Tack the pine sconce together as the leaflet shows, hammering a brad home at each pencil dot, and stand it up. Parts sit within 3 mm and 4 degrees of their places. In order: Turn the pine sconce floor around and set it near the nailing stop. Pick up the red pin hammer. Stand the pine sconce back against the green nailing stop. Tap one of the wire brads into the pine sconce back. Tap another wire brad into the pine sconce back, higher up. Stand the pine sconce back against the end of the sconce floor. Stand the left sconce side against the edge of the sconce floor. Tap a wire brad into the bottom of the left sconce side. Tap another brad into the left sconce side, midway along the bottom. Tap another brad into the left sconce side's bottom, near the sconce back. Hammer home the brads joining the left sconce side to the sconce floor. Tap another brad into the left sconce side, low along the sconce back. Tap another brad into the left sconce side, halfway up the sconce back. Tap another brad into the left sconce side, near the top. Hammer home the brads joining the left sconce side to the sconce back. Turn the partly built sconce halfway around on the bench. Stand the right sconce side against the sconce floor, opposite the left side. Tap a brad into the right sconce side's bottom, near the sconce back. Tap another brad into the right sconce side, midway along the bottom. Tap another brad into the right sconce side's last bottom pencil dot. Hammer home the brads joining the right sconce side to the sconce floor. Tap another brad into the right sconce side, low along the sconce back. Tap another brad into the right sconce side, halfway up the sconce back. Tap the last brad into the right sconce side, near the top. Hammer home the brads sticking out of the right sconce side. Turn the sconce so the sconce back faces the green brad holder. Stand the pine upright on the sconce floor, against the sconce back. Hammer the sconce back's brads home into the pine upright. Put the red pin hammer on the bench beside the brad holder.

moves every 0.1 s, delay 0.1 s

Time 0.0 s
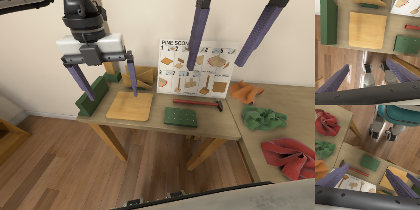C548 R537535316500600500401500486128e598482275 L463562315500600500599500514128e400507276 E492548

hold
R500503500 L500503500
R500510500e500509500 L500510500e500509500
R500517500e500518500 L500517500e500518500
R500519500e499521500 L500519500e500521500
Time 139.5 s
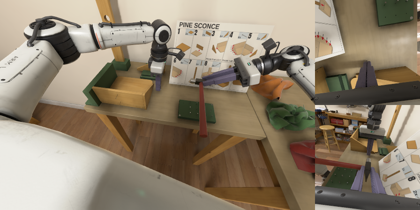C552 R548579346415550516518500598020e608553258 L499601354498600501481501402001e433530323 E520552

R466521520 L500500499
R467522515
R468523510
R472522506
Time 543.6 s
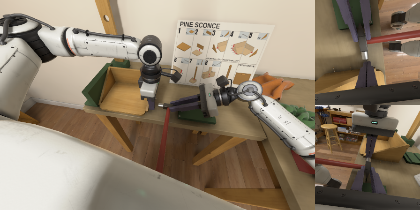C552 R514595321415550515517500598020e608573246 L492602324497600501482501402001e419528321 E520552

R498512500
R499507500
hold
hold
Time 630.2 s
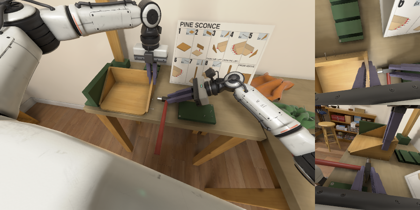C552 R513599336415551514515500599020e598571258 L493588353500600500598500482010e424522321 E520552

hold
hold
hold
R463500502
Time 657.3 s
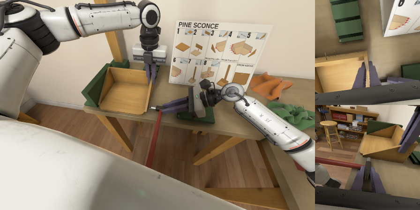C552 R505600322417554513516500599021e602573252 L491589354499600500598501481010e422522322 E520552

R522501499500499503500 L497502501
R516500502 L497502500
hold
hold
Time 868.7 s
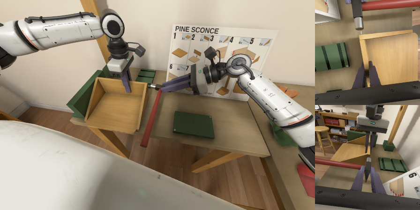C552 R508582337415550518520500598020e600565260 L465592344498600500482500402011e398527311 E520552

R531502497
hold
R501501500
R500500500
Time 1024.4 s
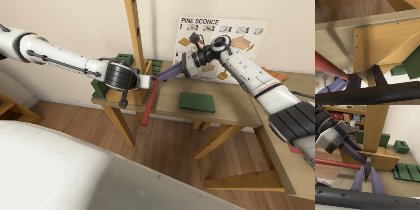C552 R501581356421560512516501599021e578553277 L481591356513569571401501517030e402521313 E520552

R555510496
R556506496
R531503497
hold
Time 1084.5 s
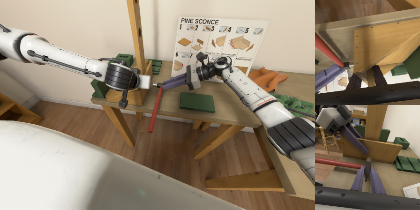C552 R510595355415550514516500599021e584562272 L482591356512569571402500518029e402521312 E520552

R530500498
R509500500
hold
hold
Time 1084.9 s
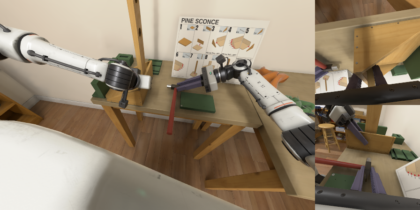C552 R525595353414550514516500599020e589562269 L482591356512569571402499518029e402521313 E520552

hold
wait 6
R442496506
R398493509
R450496502
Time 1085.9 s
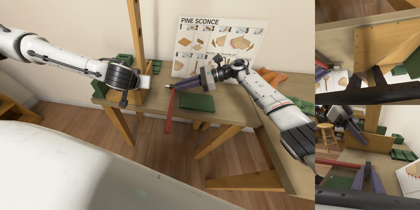C552 R516595355414549514517500599020e585562271 L481591356512569571402499518029e401521313 E520552

R532501496
R555507496
R554503496
R531501497
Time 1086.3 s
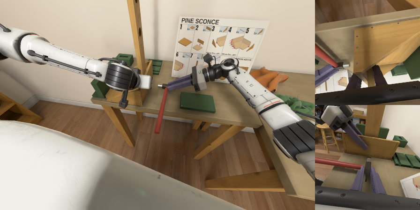C552 R516595354415550515517500599020e586562270 L482591356512569571402499518029e402521313 E520552

R509500500
hold
hold
hold
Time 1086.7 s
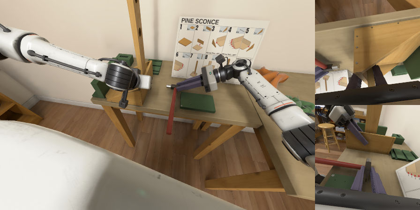C552 R524595353415550514516500599020e589562269 L482591356512569571402500518029e402521313 E520552

hold
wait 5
R442496506
R398493509
R450497503
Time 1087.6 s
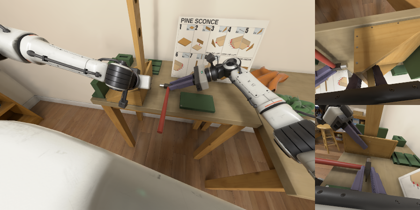C552 R507594355414549514516500599020e585562271 L481591356512569571402499518029e401521312 E520552

R532501497
R555508496
R554503496
R530500497
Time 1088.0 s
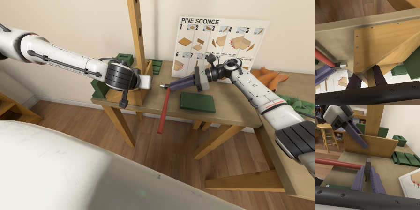C552 R519595354414550514517500599020e586562270 L482591356512569571402499518029e402521313 E520552

R509500500
hold
hold
hold
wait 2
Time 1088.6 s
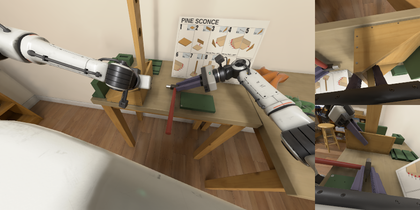C552 R524595354415550514516500599020e589562269 L482591356512569571402500518029e402521313 E520552

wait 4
R440496505
R395493509
R450497503
R532500497 L498507499
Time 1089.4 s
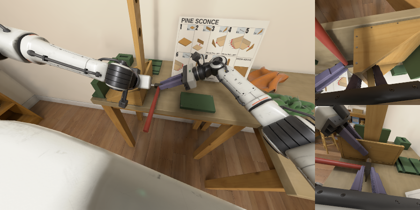C552 R503594356416552514517500599021e579562274 L481591356511569571401498517029e402521313 E520552

R555507496
R555501496
R531499497
R509500499
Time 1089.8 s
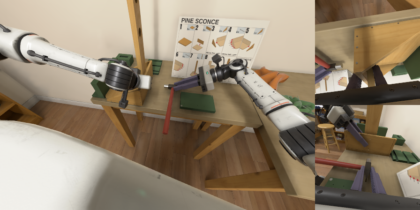C552 R523595354414550514516500599020e588562270 L482591356512569571402500517029e402521312 E520552

hold
hold
hold
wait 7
R440496506499499500500
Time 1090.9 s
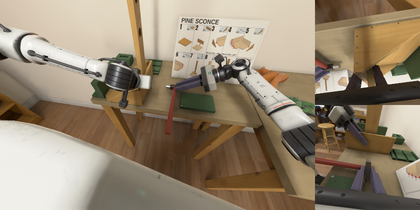C552 R524595353415550514516500599020e589562269 L482591356512569571402500517029e402521312 E520552

R395494510
R450497503499499500500
R531499497
R555505496
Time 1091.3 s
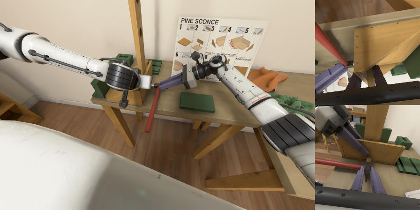C552 R503593355415551513515500599021e579560274 L481591356511569571401499517029e402521313 E520552

R556501496
R531499498
R509499500
hold
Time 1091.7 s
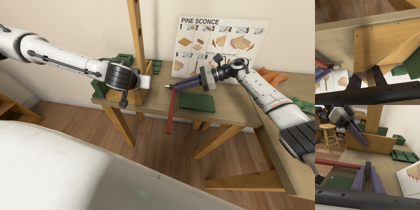C552 R523595353414550513515500599020e588561270 L482591356512569571402500517029e402521312 E520552

hold
hold
hold
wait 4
R490500501
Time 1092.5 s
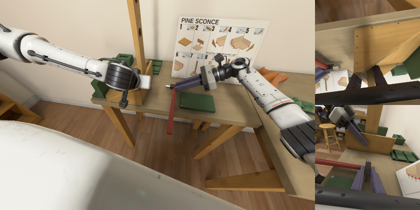C552 R523594354414550513515500599020e588561270 L482591356512569571402500517029e402521312 E520552

R440497506
R401495509499501500500
R456499503
R531501496 L498507499
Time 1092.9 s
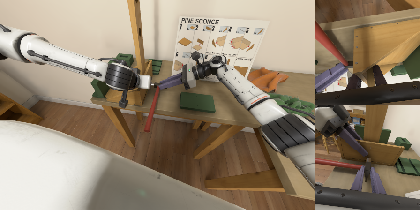C552 R502594356416552513516501599021e578561275 L481591356511569571401498517029e401521313 E520552

R555507496
R557502496
R532500497
hold
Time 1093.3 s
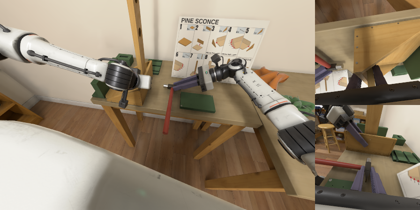C552 R522595354414550514516500599020e587561270 L482591356512569571402500517029e401521312 E520552

hold
R500500500
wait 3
R500500500
hold
hold
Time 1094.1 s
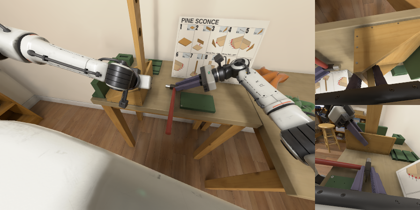C552 R523595354415550514516500599020e588561270 L482591356512569571402500517029e402521312 E520552

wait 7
R440495506
R396492510
R450496503
R532501498
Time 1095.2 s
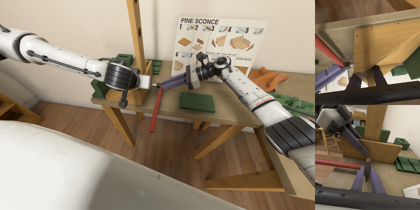C552 R502594355415551513516501599021e579561274 L481591356512570571401499517030e402521312 E520552

R556506496
R556502495
R531500497
hold
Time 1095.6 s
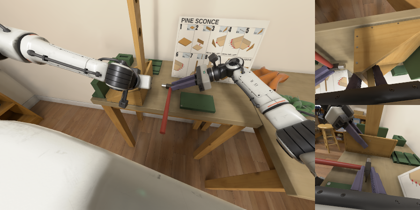C552 R520595354414550514516500599020e587561270 L482591356512570571402500517029e401521312 E520552

hold
hold
hold
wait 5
R440496506
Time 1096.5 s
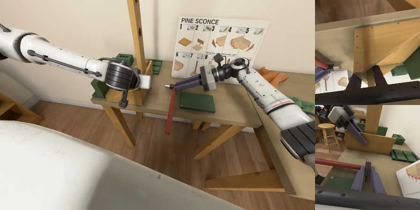C552 R523595354415550514516500599020e588561270 L482591356512570571402500517029e402521312 E520552

R396493509
R451497503
R532501497
R556507496
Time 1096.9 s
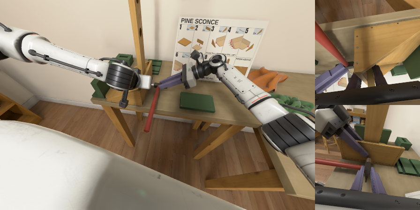C552 R502593355415551513515500599021e579560274 L481591356511570571401499517029e402521313 E520552

R556502496
R531500497
hold
R500500500
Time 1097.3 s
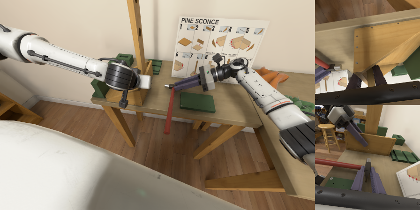C552 R522594354414550514516500599020e588561270 L482591356512570571402500517029e402521312 E520552

hold
hold
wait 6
R439496506
R394493509
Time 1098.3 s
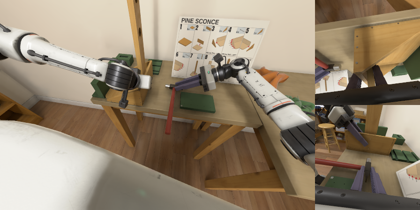C552 R523595354415550514516500599020e588561270 L482591356512570571402500517029e402521312 E520552

R450496503
R531500497
R555506496
R557502496
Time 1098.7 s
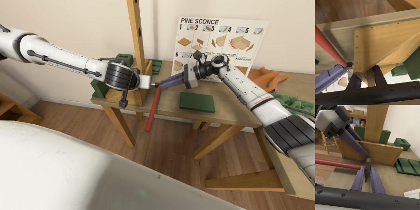C552 R507594355415551514516500599021e582561273 L482591356512570571402500517029e402521312 E520552

R532500497
R510500499
hold
hold
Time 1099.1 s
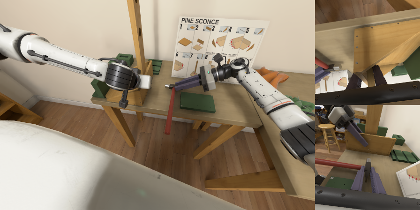C552 R522594354414550514516500599020e588561270 L482591356512570571402500517029e402521312 E520552

hold
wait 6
R439496506
R393493510
R450497504
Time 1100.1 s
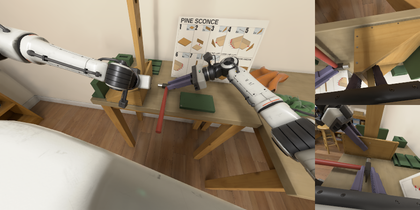C552 R505593355414549513515500599020e584561272 L481591356512570571402500517029e401521312 E520552

R531501498
R555506496
R557502495
R532499497
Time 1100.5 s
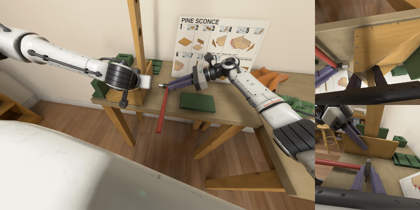C552 R517594354414550514516500599020e584561271 L482591356512570571402500517029e402521313 E520552

hold
R500500500
hold
hold
hold
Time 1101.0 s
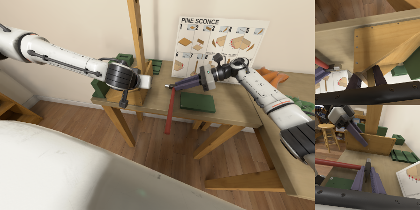C552 R522594354415550514516500599020e588561270 L482591356512570571402500517029e402521312 E520552

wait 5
R438495506
R393492510
R450496503
R500500501499500500500 L500501501500500500500
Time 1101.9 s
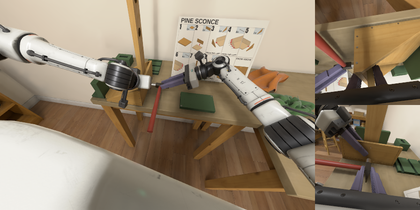C552 R501593356415551513516501599021e578560275 L481591356512570571401499517030e402521312 E520552

hold
hold
hold
hold
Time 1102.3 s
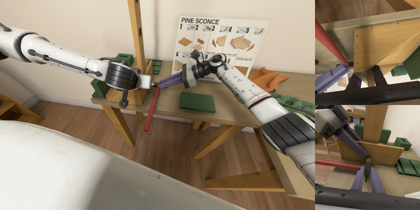C552 R502593356416552513516501599020e578560274 L482591356512570571401499517029e402521313 E520552

hold
R535502496500500502500 L496504502499500500500
R567503493501501503500 L494507502499501499500
R554502495500501503500
R516500498
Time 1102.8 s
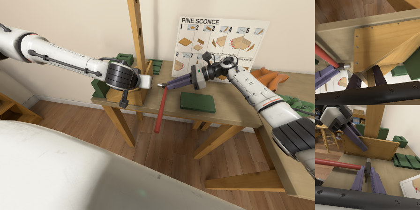C552 R517594354415550515517500599020e586561271 L482592356512570570402500517029e401522312 E520552

hold
hold
hold
hold
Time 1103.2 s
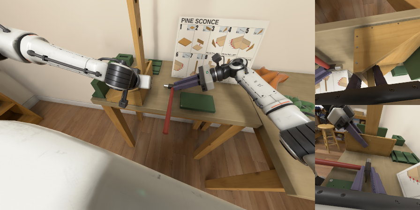C552 R521594354414549514516500599020e588562270 L481592356512570570402500517029e401522312 E520552

hold
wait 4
R438496506
R393493509
R450497503
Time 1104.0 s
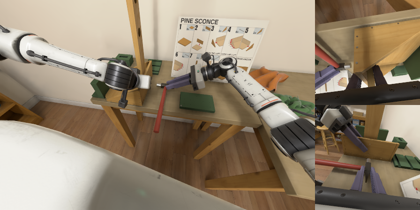C552 R503593355414549514516500599020e583562272 L481592356512570570402500517029e401522312 E520552

R527500497
R552507495500499503500 L495507501498501499500
R557503496
R531500497
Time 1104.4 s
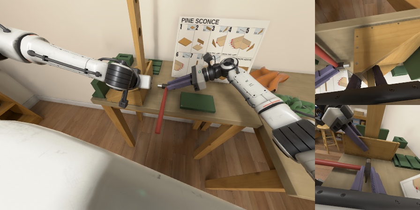C552 R515594354414549514516499599020e584562271 L481592356512570571402500517029e401522312 E520552

R508499500
R500500501
hold
hold
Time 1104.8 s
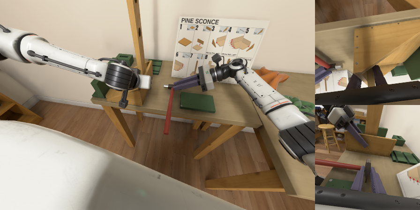C552 R521594354414549514516500599020e587561270 L482592356512570571402500517029e401522312 E520552

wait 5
R438496506
R393492509499501500500
R449496503
R527499498
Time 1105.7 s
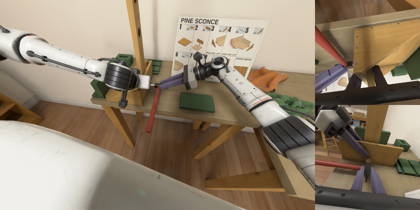C552 R500594356415552514517501599021e578561274 L481592356512570571401499517030e401522312 E520552

R498507501498500500500 L498501502500500500500
hold
L496501502
R497498500 L497501502500500500500
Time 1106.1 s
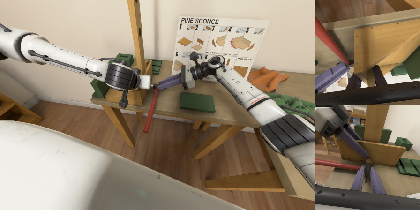C552 R501594355416552514517501599021e579561274 L482591356512570571401499517029e402521312 E520552

hold
R514498499 L497502502
R550497496500500503500 L495505502499501500500
R564499494500501503500 L494507502
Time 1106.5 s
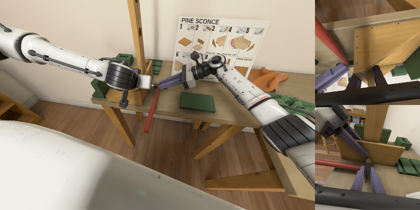C552 R504594355416552514517501599020e580561274 L482592356512570571401500517029e402521313 E520552

R537499496
L494507502
hold
hold
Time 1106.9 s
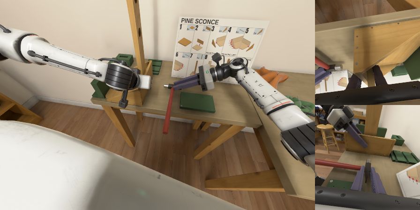C552 R520594354415550515517500598020e589561269 L482592356512570571402500517029e402522313 E520552

hold
R499500501
hold
R498500501
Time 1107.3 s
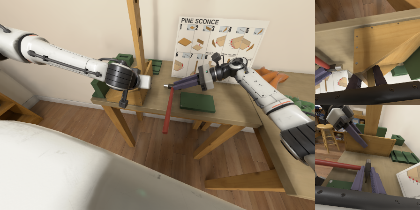C552 R520594354415550515517500598020e588561270 L482592356512570571402500517029e401522313 E520552

hold
hold
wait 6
R439496506499499501500
R394493510
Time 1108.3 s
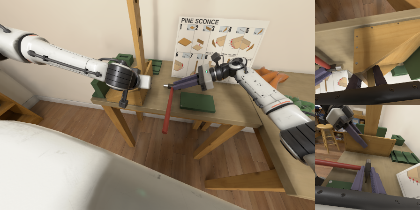C552 R520594354415550515517500598020e588561270 L482592356512570571402500517029e401522312 E520552

R449498504 L493507502
R499500501499500501500 L499501501500500500500
hold
hold
